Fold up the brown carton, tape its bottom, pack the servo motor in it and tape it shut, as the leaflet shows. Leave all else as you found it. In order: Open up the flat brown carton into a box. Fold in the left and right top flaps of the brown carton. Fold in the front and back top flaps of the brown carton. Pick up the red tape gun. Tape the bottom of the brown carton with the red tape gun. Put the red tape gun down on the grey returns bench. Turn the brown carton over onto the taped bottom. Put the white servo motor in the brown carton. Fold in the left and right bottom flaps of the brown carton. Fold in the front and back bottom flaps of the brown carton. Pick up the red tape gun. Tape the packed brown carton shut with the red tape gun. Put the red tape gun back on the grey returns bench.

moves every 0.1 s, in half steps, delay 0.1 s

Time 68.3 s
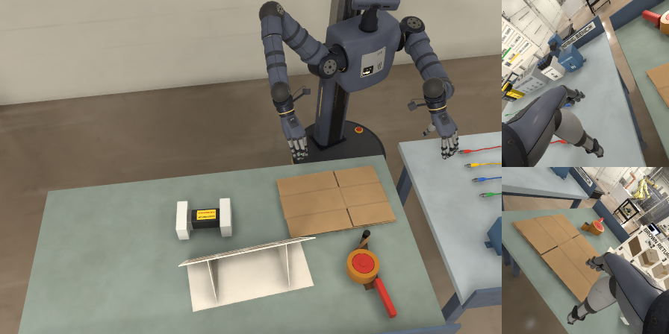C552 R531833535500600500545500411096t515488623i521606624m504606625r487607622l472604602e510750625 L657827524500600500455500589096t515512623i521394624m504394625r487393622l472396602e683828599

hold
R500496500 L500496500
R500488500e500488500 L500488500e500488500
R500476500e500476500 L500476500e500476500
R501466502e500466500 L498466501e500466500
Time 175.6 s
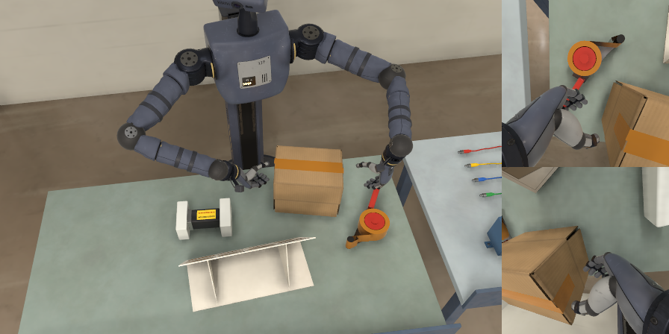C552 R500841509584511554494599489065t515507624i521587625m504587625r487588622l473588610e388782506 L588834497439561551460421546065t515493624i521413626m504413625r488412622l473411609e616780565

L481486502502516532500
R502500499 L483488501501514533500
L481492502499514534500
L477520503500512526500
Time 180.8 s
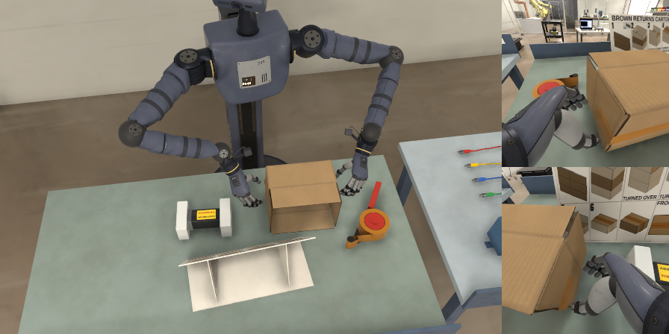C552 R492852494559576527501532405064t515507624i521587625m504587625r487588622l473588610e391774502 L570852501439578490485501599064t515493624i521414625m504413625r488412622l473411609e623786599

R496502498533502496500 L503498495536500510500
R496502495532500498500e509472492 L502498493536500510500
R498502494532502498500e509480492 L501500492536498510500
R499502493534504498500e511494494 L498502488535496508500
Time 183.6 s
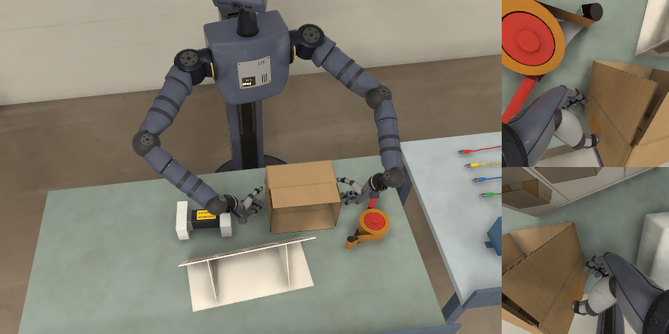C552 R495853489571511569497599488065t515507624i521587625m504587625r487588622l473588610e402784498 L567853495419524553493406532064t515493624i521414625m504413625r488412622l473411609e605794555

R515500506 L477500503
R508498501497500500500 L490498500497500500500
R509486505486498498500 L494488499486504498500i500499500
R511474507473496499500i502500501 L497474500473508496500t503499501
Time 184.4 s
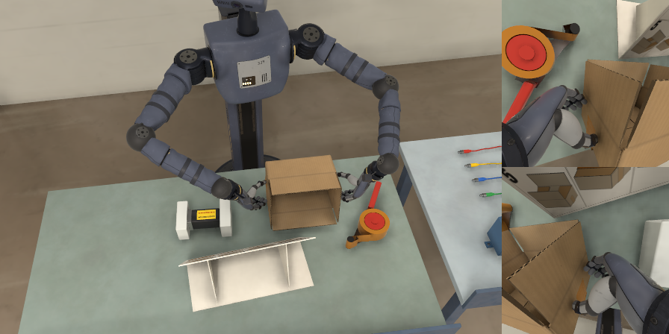C552 R498847491568533565497591458065t514508624i520589626m504587625r487588622l473588610e398773498 L566846496425545548491420559065t513493624i520413625m504413625r488412622l473411609e613789565

R512484511464496500500i503497500 L498486504465508495500t505500500
R512486511464496500500t502498500i503496500 L499488506467506494500t505500501i502500501
R511486514464496500500e505466496 L501490507467506494500t506501501i502501501e520488541
R510488515464496500500t502499500i502496500e502482499 L498494507465506495500t506501500e517490540
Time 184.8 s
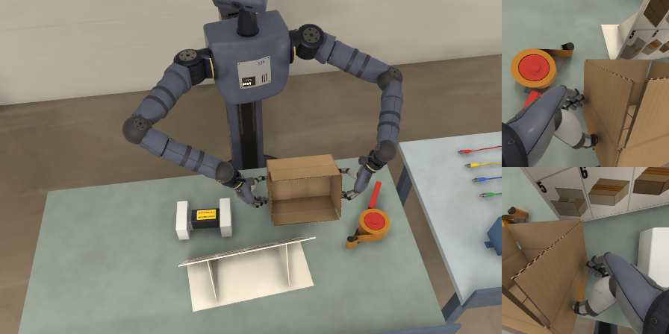C552 R498845492566548557496578438066t514506624i521588626m504587625r487588622l473588610e398766497 L567845496429558540490436576064t513493625i521413626m504413625r488412622l473411609e617788572

R510492515466496502500e502492499 L498496507465506495500t506501500
R513496516466496502500i502496500 L498498507467506494500
R514498517466498502500 L499500508467504494500
R513500516466498502500i502496500 L498504510465504495500t506499500
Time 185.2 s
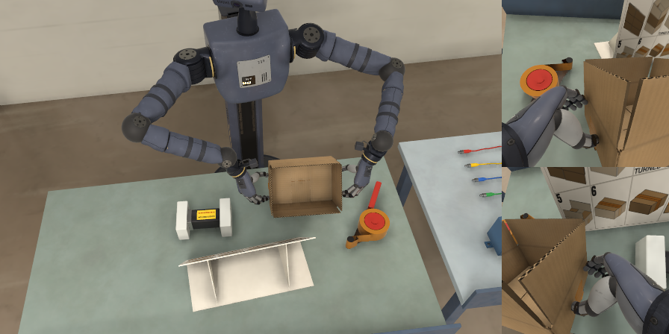C552 R499845495563564544496559420066t515506624i521588625m504587625r487588622l473588610e398763497 L568844497434571526492459591065t514494625i521414626m504413625r488412622l473411609e620786582

R513502516464498503500t502501500 L499506511465504495500i501498499
R514504517464498503500e515534493 L499506511467504494500
R514506517466498502500e525536493 L498510510467504494500
R512508518464498503500e522548495 L498514510465502495500
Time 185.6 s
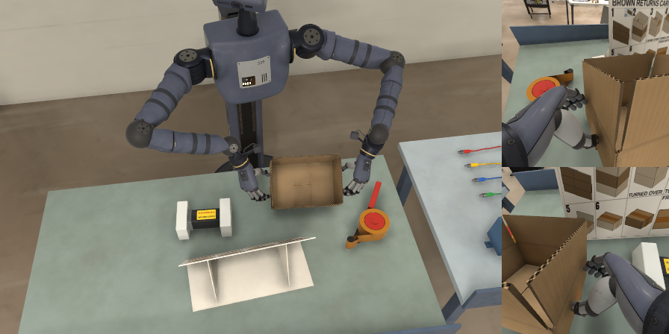C552 R501847497560577523494533406066t515506624i521587625m504587625r487588622l473588610e401772496 L570846499440579506493487599065t515494624i521413625m504413625r488412622l473411609e623786593

R512512518464498503500t502502501e522558498 L499514511465502495500t506499500
R512516518465500505500i501495500e530564499 L499516511465502495500i500499500
R512520518465500505500e535568502 L499522511465502495500t506498500
R514524517467500504500e535572508 L499528511466502496500t507498500
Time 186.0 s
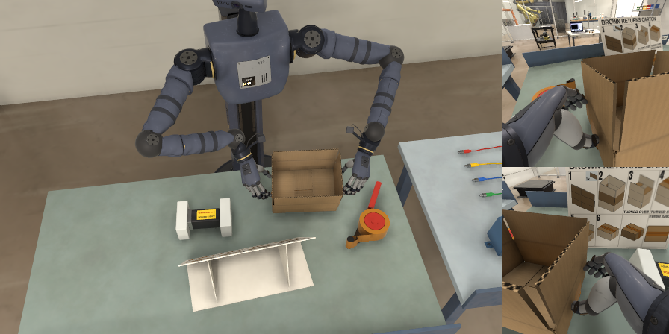C552 R502850500556583504493510401065t515506625i521587625m504587625r487588622l473588610e405781496 L570849500443581488495511599066t514494624i521413625m504413625r488412622l473411609e623786599

R513522516471500503500e535560508 L498528510471500495500
R511520514475500504500e533548506 L496524508476500496500
R510518512478500505500i502496501e529546510 L498522507478500498500i501499501
R509512511486500501500t502502500 L499518506486498498500
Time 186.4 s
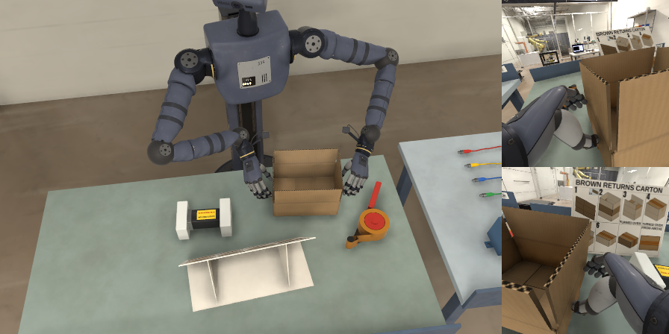C552 R503855502552584484491487401065t515507625i520587625m504587625r487588622l473588610e413797498 L571855501446579470497534594066t515494624i521413625m504413625r488412622l473411609e619797609

Lt507497501
Rt502501499i503496500
hold
R504500502t502497499i503499500m500503500r500503500l500504499 L496502501i501500500
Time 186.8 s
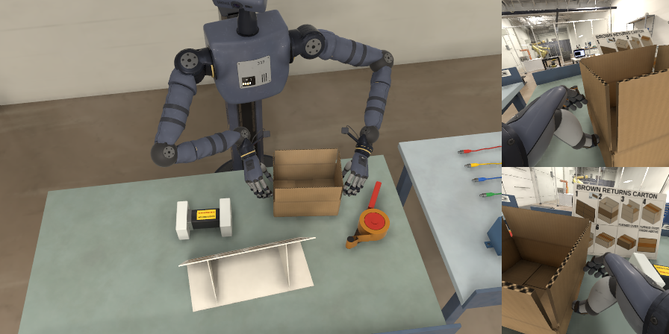C552 R503856502552583482491485402064t515508624i521587626m504587625r487588622l473588610e414798499 L572856502447579468497536593066t515494625i521413626m504413625r488412622l473411609e618799610

R482486499t502491500i503505501m500508500r500507500l500508497 L517486496
R455466495t502489500i502506500 L544464490
R453440486500498500500t499494500i499507500e443448502 L547436485t499500500i499501500
R472416481i498504499e458436495 L526412481t495501500
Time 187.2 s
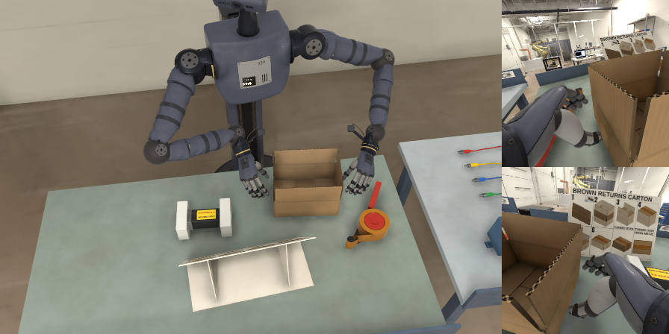C552 R497848501553583483492485402080t517498624i523592626m504594625r487594622l473596607e405792499 L579848500447578468496536593063t521491625i522413626m504413625r488412622l473411609e620795611

R484406474t498501500e468432495 L515402477
R489406468i499500500e468430498 L515402477t496501500
R493406457i499500500e466428502 L515400477t498501499
R493406449e468428508 L512400477500502500500
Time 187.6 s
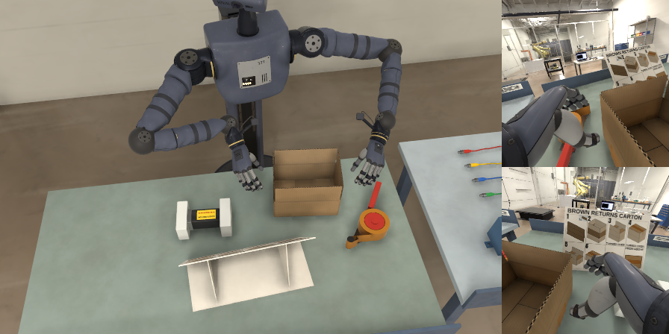C552 R494830495553583483492485401080t515499624i522594625m504595625r487594622l473596607e399780499 L582829495447578468496535593064t516492625i521413626m504413625r488412622l473411609e623785609

R480422452500500503500e460436517 L503414482501510502500e505484483
R463446460502502506500 L496432488501520502500e502498480
R443486471506502513500 L486456496503528500500e499512473
R427524482508500519500 L480478501507532499500e497520464
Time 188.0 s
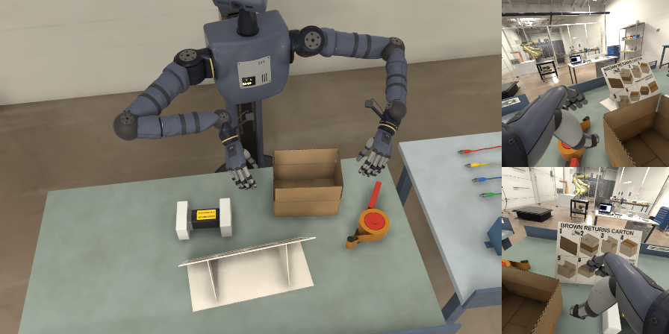C552 R488815486550585483492486401080t515499624i521594625m504595625r487594622l473596607e390766502 L582811492443579475506534594065t515493624i521413626m504413625r488412622l473411609e624781606

R416544491509498521500 L475486504509532495500
R412548496509498524500 L477486506511530488500
R414546489509498527500 L477486506515524480500
R420544477509496527500 L478486505516516472500
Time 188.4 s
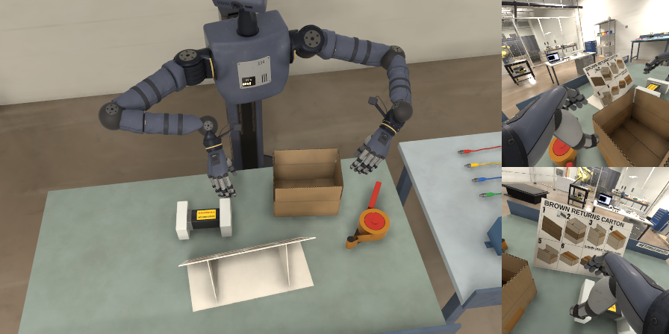C552 R466826483532594491495492400080t515499624i521594625m504595625r487594622l473596607e373766516 L576808494447585497532523592065t515493624i521413626m504413625r488412622l473411609e623784595

R422544470510494528500e471494534 L481486502513504469500
R424544469509492531500e480492523 L483488501509494467500
R425542471505492532500e487498516 L483488501505488468500
R429538472505490532500e489502512 L484488500502482470500
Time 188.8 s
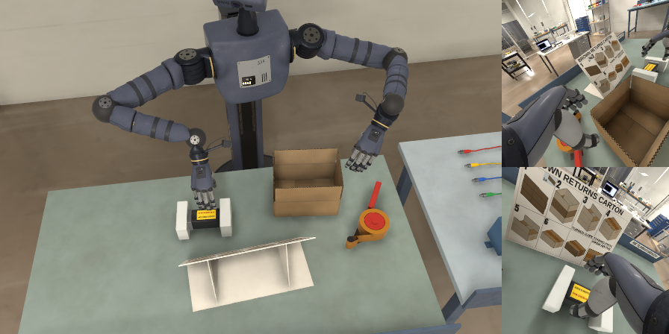C552 R448836477510600498502498400080t515499624i521594625m504595625r487594622l473596607e368765523 L573805495469595503534508594065t515493624i521413626m504413625r488412622l473411609e623779589

R454524481503494520500e495502507 L484488500500478474500
R484508493501498507500e498498501 L486490498497474477500
R497500500 L487490497494472479500
L487490497491472482500
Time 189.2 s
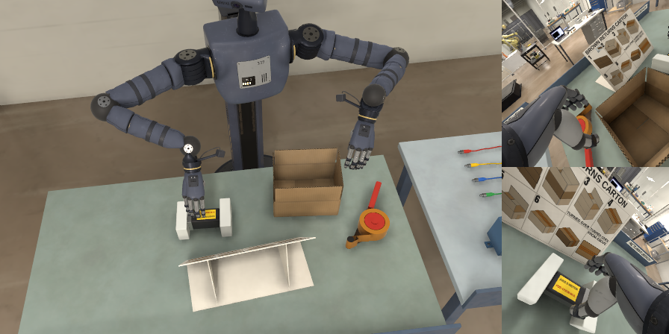C552 R442840474501600500505500400080t515499624i521594625m504595625r487594622l473596607e367765524 L571803494487599497516505599065t515493624i521413626m504413625r488412622l473411609e623777585

L489490499489470483500
L489490499487468487500
L487492497487470490500
L489492496485470491500
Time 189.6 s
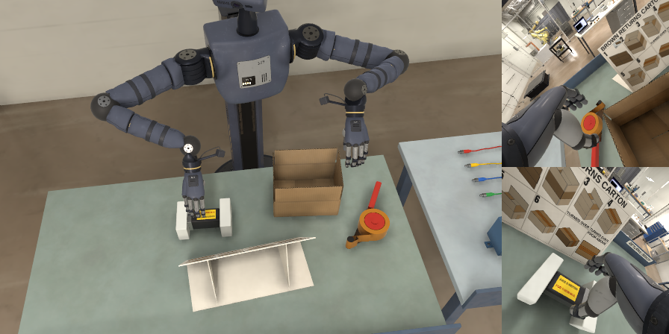C552 R442840474501600500505500400080t515499624i521594625m504595625r487594622l473596607e367765524 L569801494498599488496512599065t515493624i521413626m504413625r488412622l473411609e622777582

L489492496484470493500
L490494498482470494500
L493496498487480497500
L497498500
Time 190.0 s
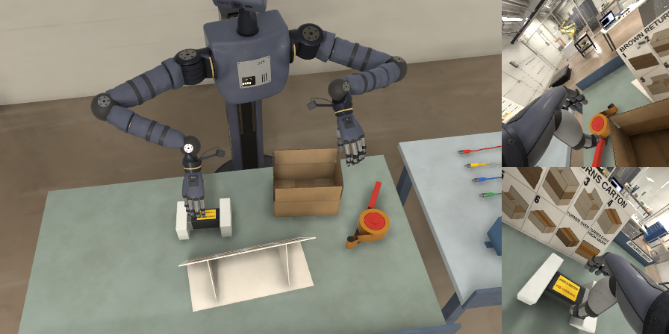C552 R442840474501600500505500400080t515499624i521594625m504595625r487594622l473596607e367765524 L567800492507597475474526593065t515493624i521413626m504413625r488412622l473411609e620780575

hold
L501500502500500500500
hold
R500502500
R500534497
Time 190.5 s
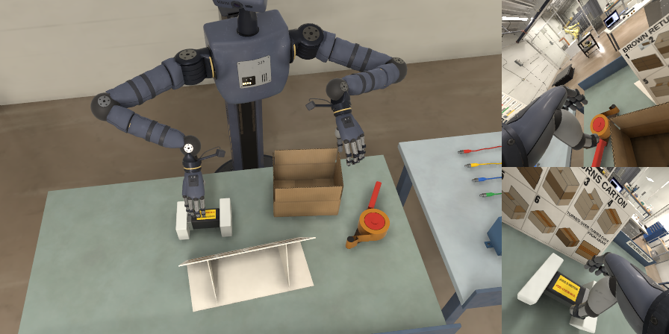C552 R442840474501600500505500400080t515499624i521594625m504595625r487594622l473596607e367765524 L567799492507596475474526593065t515493624i521413626m504413625r488412622l473411609e620780575

R498574494500502500500
R497586497
R499578498
R500568500e524522476
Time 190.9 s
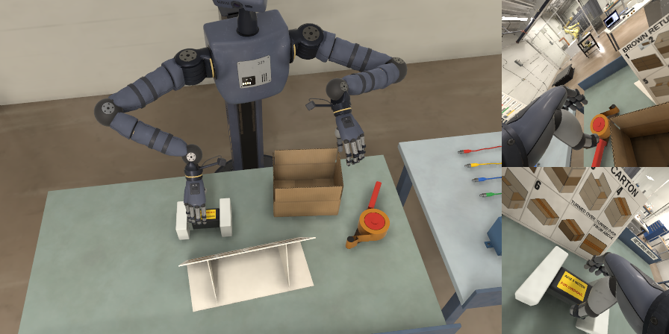C552 R442852474500600500504500400080t515499624i521594625m504595625r487594622l473596607e370769520 L567800492507597475474526593065t515493624i521413626m504413625r488412622l473411609e620780575

R500562503
R498540501
R500516500
hold
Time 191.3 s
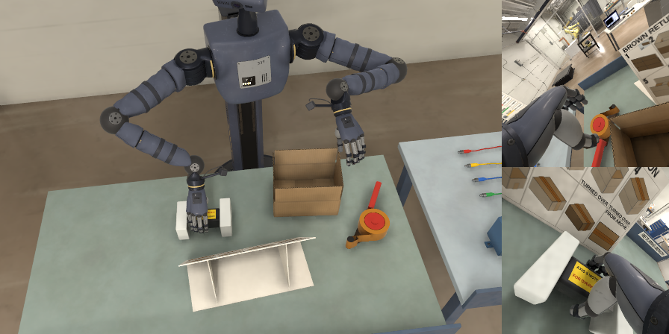C552 R442865474501600500505500400080t515499624i521594625m504595625r487594622l473596607e374774516 L567800492507597475474526593065t515493624i521413626m504413625r488412622l473411609e620780575

hold
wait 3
R498498501
hold
hold
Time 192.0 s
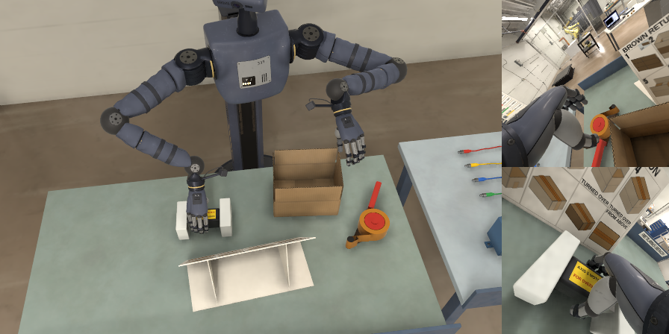C552 R442865474501600500504500400080t515499624i521594625m504595625r487594622l473596607e374774516 L567800492507597475474526593065t515493624i521413626m504413625r488412622l473411609e620780575

Rt500504500i500498500m500497500r501497500l500498501
Rt500513500i500489500m500489500r501489500l500490503
Rt500514500i500488500m500488500r500488500l500489502
Rt500513500i500488500m500488500r500488500l500489501
Rt500511500i500488500m500488500r500488500l500488500
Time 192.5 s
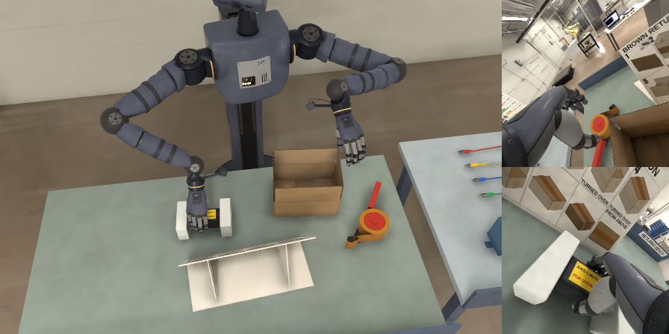C552 R442865474501600500504500400060t515510624i521585625m504585625r488585622l473587609e374774516 L567800492507597475474526593065t515493624i521413626m504413625r488412622l473411609e620780575

Rt500501500i500499500m499500500r500496500l500496500
Rt501515498i500495499m500499499
Rt502533493i500487498m500496498r500496499
Rt504543487i499480496m500490497r500495499l500498500
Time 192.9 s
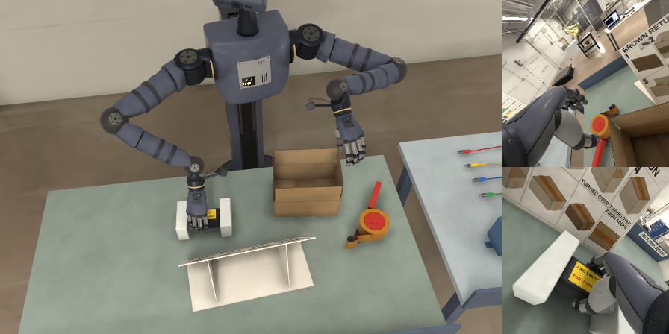C552 R442865474501600500505500400052t515513624i521579625m504580625r487580622l473580609e374774516 L567800492507597475474526593065t515493624i521413626m504413625r488412622l473411609e620780575

Rt504541488r500494499
Rt504543486i499476495m500486497l500497500
Rl500497500
Rl500496500
R500496500 L499500498
R500464500 L496504488511506501500
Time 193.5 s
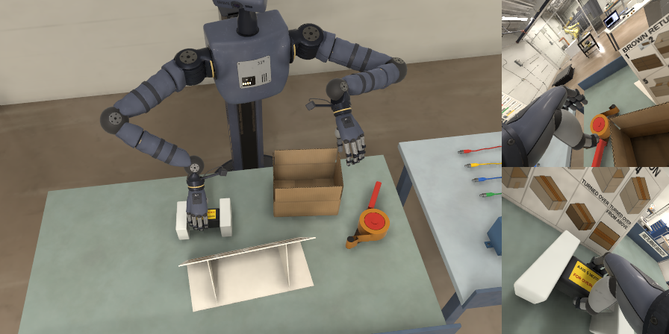C552 R442865474501600500505500400050t515514624i521579625m504579625r487580622l472579609e374774516 L567799492507597475474526593065t515493624i521413626m504413625r488412622l473411609e620780575

R502422499 L490510475521514504500
R510392497498502501500 L488510469526520507500e487492464
R518380503498504501500t501542486m501488497r501494499l501497500 L489510470526522510500e489488468
R537388511500508500500e507466489 L489510468521522514500
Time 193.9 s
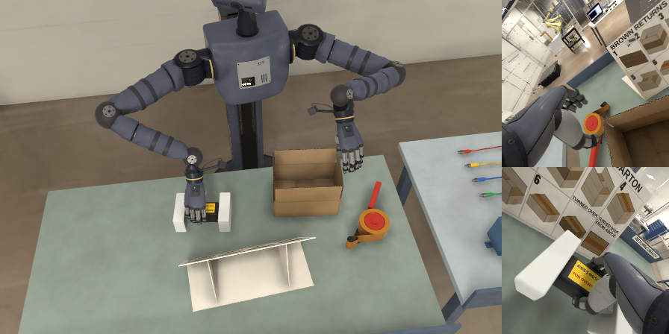C552 R443847474500600500503500400049t517515624i520579625m504579625r487578622l472577609e370768520 L564802486500600493486507599065t515493624i521413626m504413625r488412622l473411609e617779568

R559406516502512499500t500541487i500477495m501489498 L488512466520522515500
R571416518503514497500 L488512466515524516500
R572418516504516499500t499540488i500478496r501495499e562462443 L487512464512524518500
R571416518503516500500e567454443 L487510464510524522500
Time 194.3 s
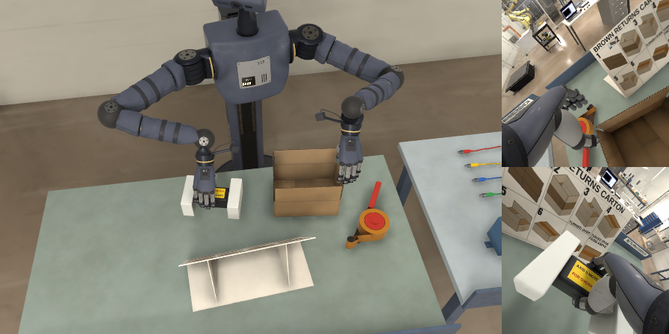C552 R456830477501600503492503400050t517514625i520579625m504579625r488578621l473577609e379761510 L560805478488599508505493600065t515493624i521413626m504413625r488412622l473411609e614780561

R571416518503516500500t498539488e575458447 L486508467509524524500
R572420519503516500500i500479495e581458450 L486508467504522525500
R575426519502516499500t498538489i500479496e587458455 L487510464500522526500
R583444520502520499500l500498500e600466455 L487512464497520528500
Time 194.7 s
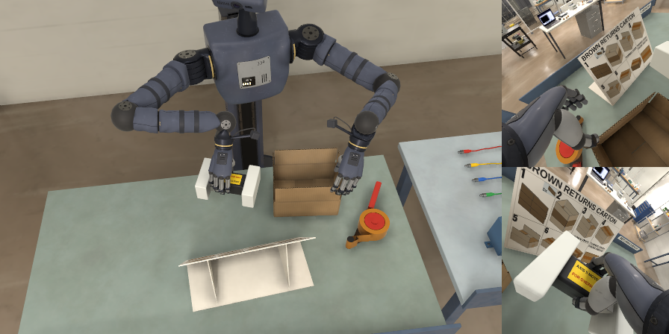C552 R472814481501600505479505402050t516514624i521579626m504579625r488579621l473578609e396752499 L557807470471594516524491597065t515493624i521413626m504413625r488412622l473411609e609783556

R591468524504522499500e614478457 L487510464497516528500
R598482526504522499500e620482465 L492506478497510518500
R595484526504522499500e619482476 L498500494
R562484519503514497500e578480491 L500498503498500501500
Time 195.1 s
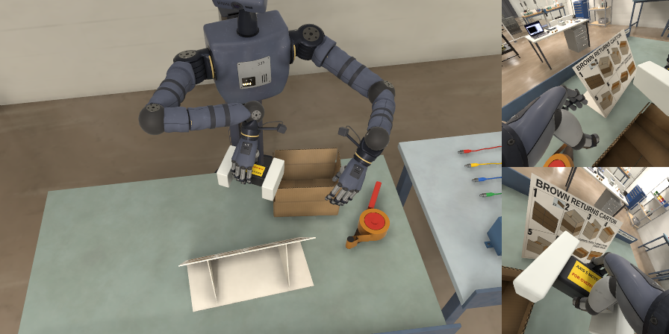C552 R490811486503600507465508407050t516514625i521579626m504579625r488579621l473578609e416749493 L554808465460590517534497594065t515493624i521413626m504413625r488412622l473411609e606787552

R523486510e526486500
R497490503500500500500e501494502 L495498504
R492492499500500500500t498537489i500480496m500490497r500495500e498498501
Re498498501
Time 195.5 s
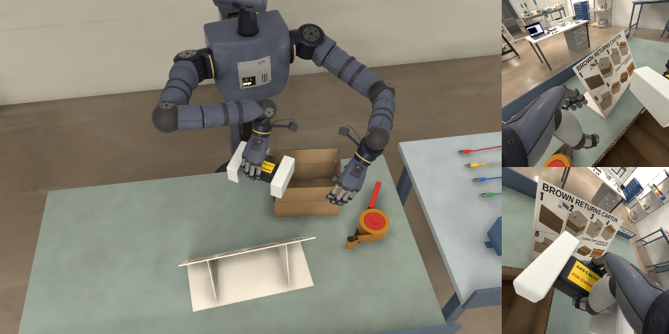C552 R496810488503600508461509408050t516514625i521579626m504579625r488579621l473578609e426747491 L554808465460590517533497594065t515493624i521413626m504413625r488412622l473411609e606787552

hold
hold
R501490504 L501498504
L499496506
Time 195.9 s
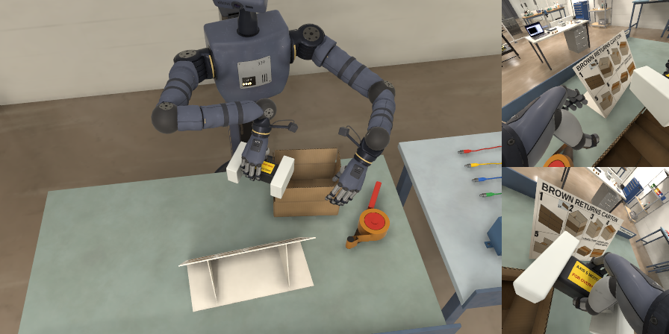C552 R496810487503600508461509408050t515514624i521579626m504579625r487579622l473578609e426747491 L554808465460590517533497594065t515493624i521413626m504413625r488412622l473411609e606787553

R500490503 L499496506
hold
L501498504
hold
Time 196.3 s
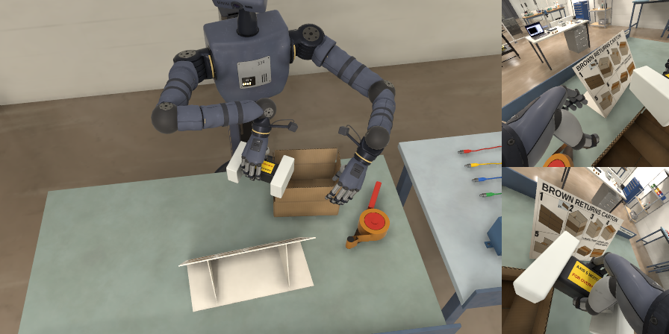C552 R496810488503600508461509408050t515514624i521579626m504579625r487579622l473578609e426747491 L554808465460590517533497594065t515493624i521413626m504413625r488412622l473411609e606787553

R500492503
B500500505
B500500519
B500500536
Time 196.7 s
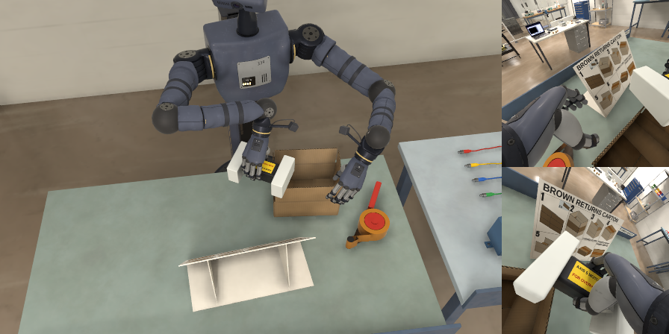C552 R497810488503600508462509408050t515514624i521579626m504579625r487579622l473578609e427747491 L556808466460590517532497595065t515493624i521413626m504413625r488412622l473411609e606787554

R505490503t499538489 L507498505 B500500550
B500500560
R504490505 B500500566
B500500566
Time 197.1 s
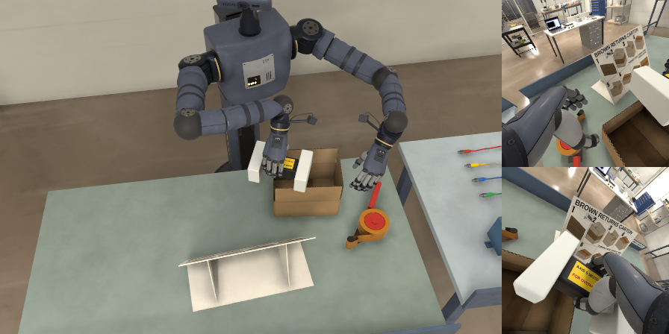C552 R519810492502600509480509402050t515514624i521579626m504579625r487579622l473578609e450747482 L581808482457590509514497599065t515493624i521413626m504413625r488412622l473411609e614787578

L498498504 B500500562
B500500554
L497498503 B500500542
L494498499 B500500527
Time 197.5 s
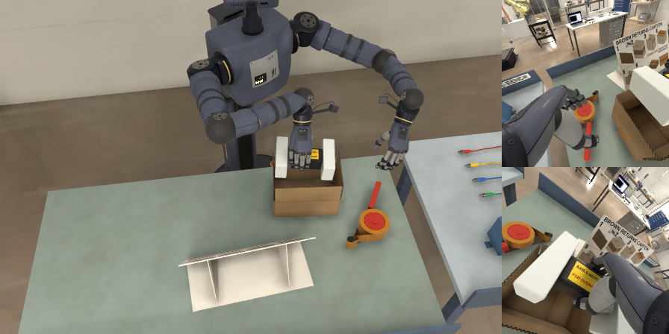C552 R536810499500600509495509401050t515514624i521579626m504579625r487579622l473578609e467747478 L599808499456590502498497600065t515493624i521413626m504413625r488412622l473411609e616787597

B500500511
R493492498 L493498498
hold
hold
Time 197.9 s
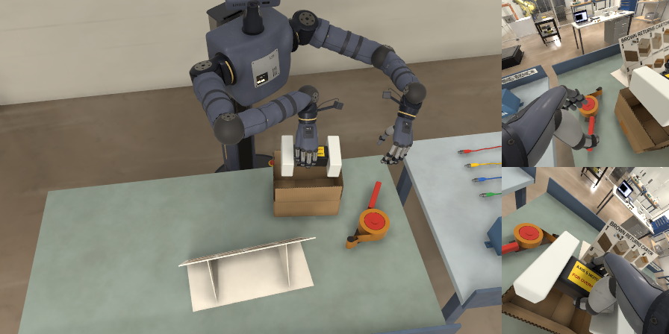C552 R539810500500600509498509400050t515514624i521579626m504579625r487579622l473578609e473747478 L601808502456590500495497600065t515493624i521413626m504413625r488412622l473411609e616787603

hold
hold
R498532504500498500500
R497574503
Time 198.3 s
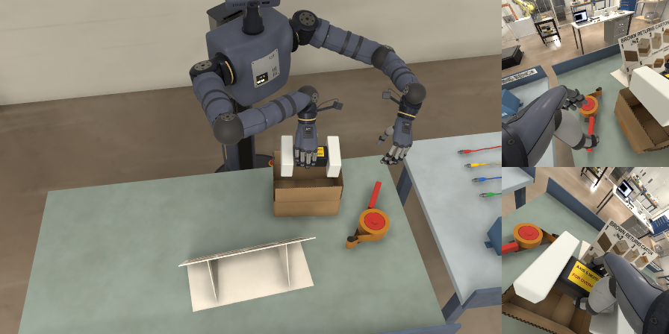C552 R539811501500600509498509400050t515514624i521579626m504579625r487579622l473578609e473747478 L601808502456590500495497600065t515493624i521413626m504413625r488412622l473411609e616787603

R496590501500498500500
R497584500e512542498
R500582503e513540500
R500580503e517552505
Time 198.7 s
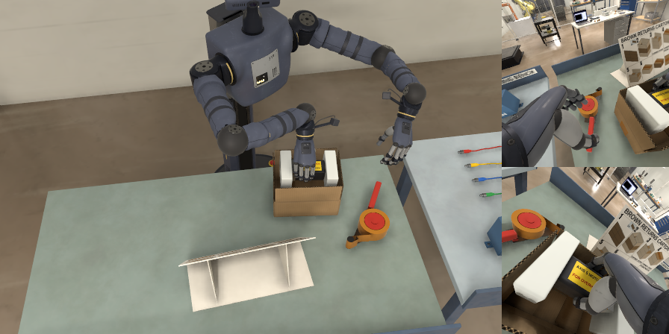C552 R538832500500600509500509400050t515514624i521579626m504579625r487579622l473579609e475758477 L601808502456590501495497600065t515493624i521413626m504413625r488412622l473411609e616787603

R498580504e514552504 Le500502500
R498578501e511542504
R498570501e511542507
R498562501e509542508
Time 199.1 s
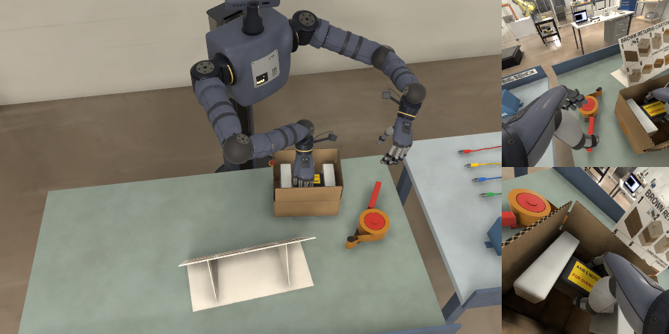C552 R538854501500600509500509400050t515514624i521579626m504579625r487579622l473579609e479772478 L601808502456590500495497600065t515493624i521413626m504413625r488412622l473411609e616787603

R498546501e509530508
R498528501e508518507
R498508501e503510503
Re501502502
